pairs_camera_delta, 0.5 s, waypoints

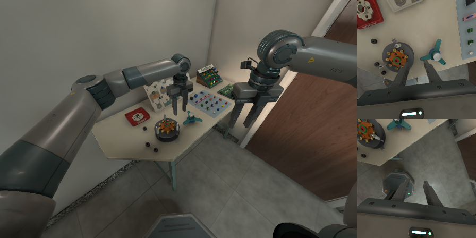R 237 19 465, 0 71 70, 100 -5 5, 50. L 7 -47 685, 0 72 69, 84 -38 39, 50. Base. Camera 1348, 0 -71 -70

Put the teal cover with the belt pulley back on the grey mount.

R: position x=+0 y=+0 z=+0 | L: position x=+76 y=-10 z=+51 rotation rx=+0.9 ry=+0.0 rz=+0.1 | base forward=+0 left=+0 turn_left=+0.0
